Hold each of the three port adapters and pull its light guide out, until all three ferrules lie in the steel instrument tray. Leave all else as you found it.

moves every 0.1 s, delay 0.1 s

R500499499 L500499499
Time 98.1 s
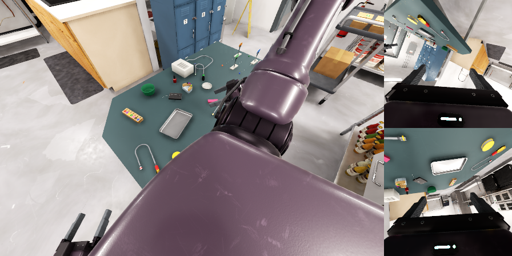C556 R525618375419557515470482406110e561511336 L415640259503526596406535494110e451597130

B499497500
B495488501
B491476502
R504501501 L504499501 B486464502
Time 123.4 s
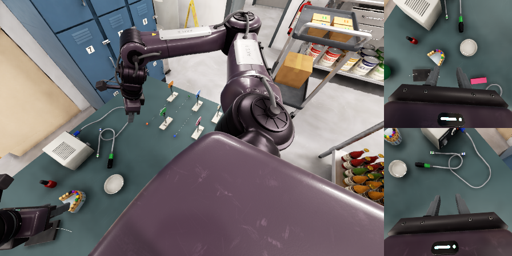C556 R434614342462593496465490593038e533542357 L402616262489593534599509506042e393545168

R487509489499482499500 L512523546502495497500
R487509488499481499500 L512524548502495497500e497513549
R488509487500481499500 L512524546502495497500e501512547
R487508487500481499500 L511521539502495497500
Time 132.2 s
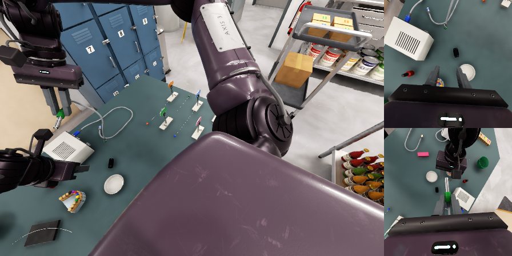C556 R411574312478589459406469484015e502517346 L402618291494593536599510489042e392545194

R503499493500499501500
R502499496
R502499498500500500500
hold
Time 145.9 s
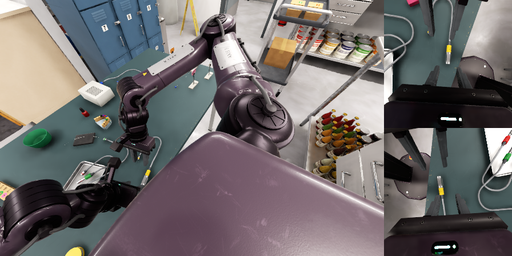C556 R450634301488593464405499531038e520544357 L448634279510593536597499474042e392554199

R509500500
hold
hold
hold
hold
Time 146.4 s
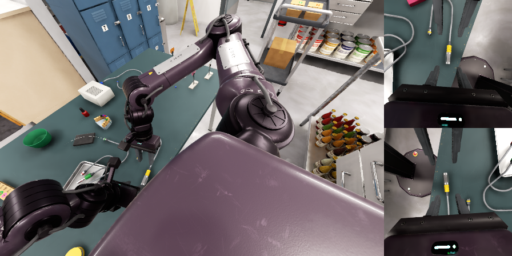C556 R453634301489593464404499527038e524545357 L447634279510593536597499474042e392554199

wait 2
R499499498
hold
R500500499
hold
L501500499
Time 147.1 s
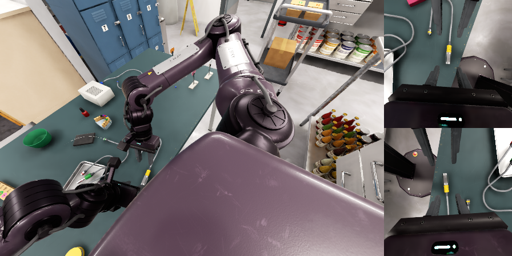C556 R453634301489593464404499527038e523545357 L448634279510593536597499474042e392554199

R501502498 L501503500500501500500
R501507496 L501507502
R501514493500501499500 L502514505500501500500
R501520492 L504520507
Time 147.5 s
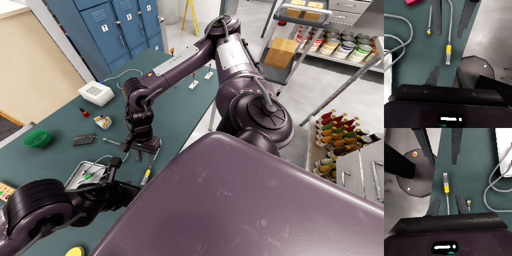C556 R453637300489593464404500527038e522546357 L448637280511593536596499473042e393557201

R500522491500501500500e487506499 L504522507501501501500
R500521491 L504521507501502501500
R499518492 L503518506
R500515493500500500462 L502515505500500500460
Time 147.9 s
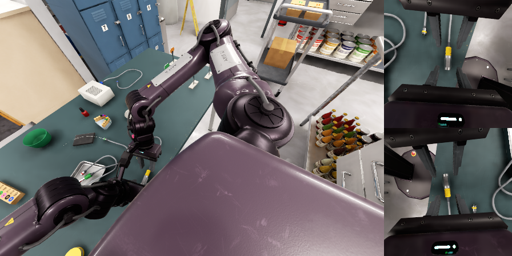C556 R453646296490593464404500528038e517549357 L449646283511593536596500471042e395562205

R499510495 L501510504500500500460
R500506496 L502506502500500500460
hold
hold
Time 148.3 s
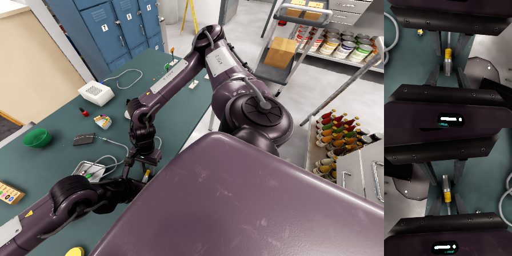C556 R453650295490593464404500528018e515551356 L450650285511593536596500471042e396564206

R500499499 L500499499501500500465
hold
hold
hold
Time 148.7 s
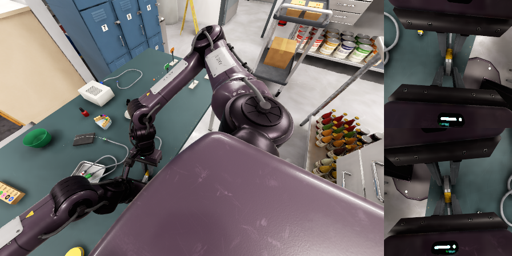C556 R453650295490593464404501528015e515551356 L450650285510593536596501471021e395564206

R500499502
R501499506
R503499512
R505500518501501500500 L501500496
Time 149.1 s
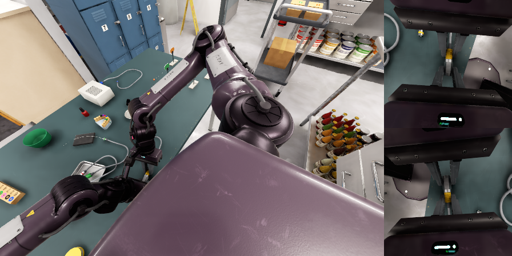C556 R453650296490592463404500528015e517551357 L450650286511592537596501471021e396565206

R506500522
R506498523
R504491517
R502485510
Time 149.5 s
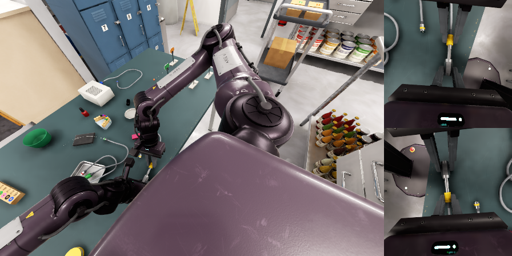C556 R455649304490593464404500529015e521550357 L450650285511593536596500471021e395565205

R503484504
R501485500
R501491499
hold
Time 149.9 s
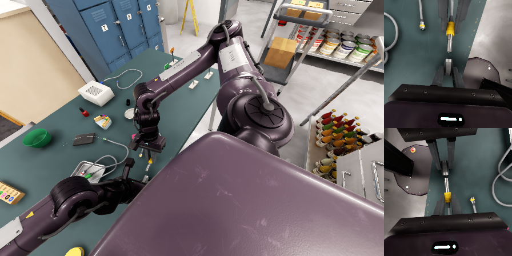C556 R456643306489593464404500529015e526548357 L450650285511593536596500471021e395565205

hold
R500494500500501501500 L500499499500500500521
R500486501501502502500
R500473503502503504500e516489499
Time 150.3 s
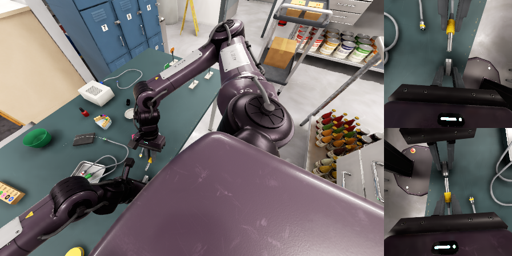C556 R456641306488593464405499530015e527547357 L450650285511593536596500471021e395564205

R500462504503504506500
R500453506503505507500
R501448507503505507500
R500445508503505508500 L501498499
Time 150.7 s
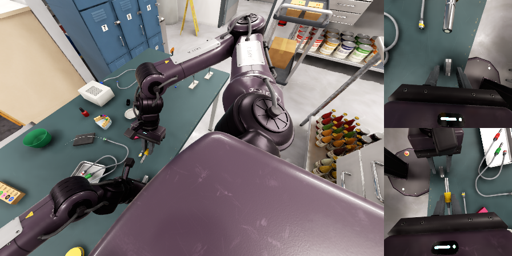C556 R456624309477592469407489536015e538544356 L450650285511593536596500471042e395565205

R499445508504506508500 L500495498
R498446506504506507500 L499487497e498489500
R497448504503507507500 L498478495
R492455499501508506500 L498467492
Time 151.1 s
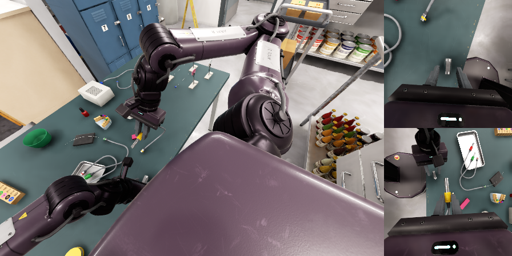C556 R455600313464590477413476543015e549543353 L449646284511593536596500471042e395562205

R487462494500509504500 L496461490
R481471487500511502500e476478504 L488463486500501501500
R475478482499513500500e466472505 L481468481500502501500
R469486476497515499500e455470503 L473476475500503502500
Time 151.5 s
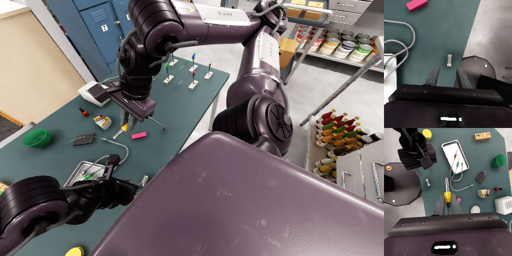C556 R449586310456589484422472556015e546537353 L445631279510593536595501470042e392554200

R465492470496516498500e445470500 L467484471500504503500
R463497467495517497500e438472494 L462489469501505503500
R462499466494517496500e436475487 L458491467501505503500
R462499465494517496500e437479481 L457493465501505504500
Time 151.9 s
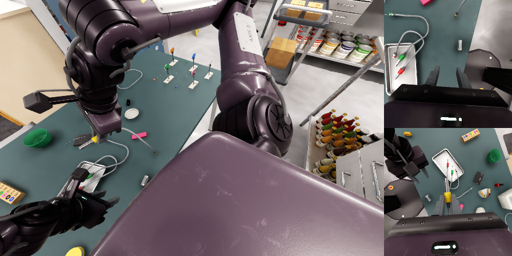C556 R433583297457590489437479575015e523524353 L430624267509593537593505464042e391548180

R462499466495518496500e439483477 L458493465501505504500
R463500466495518497500e443487473 L457493466500505504500
R464502468495517497500e449492471 L457493467500505504500
R469507472495515497500e457497472 L458493467501505504500
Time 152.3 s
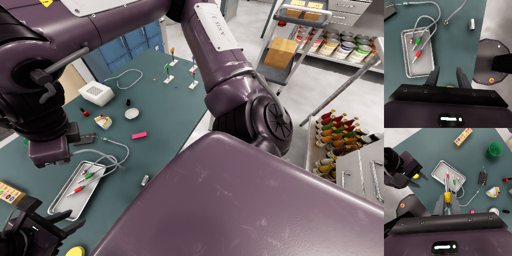C556 R416583283460591493459489590015e497516344 L411621252507593537590511457042e397546157

R475512476495513497500 L459493468501505504500
R482518481496511498500 L462493471500504503500
R488524486497510499500 L468494475500503503500
R494531491498508500500 L478496483500503503500
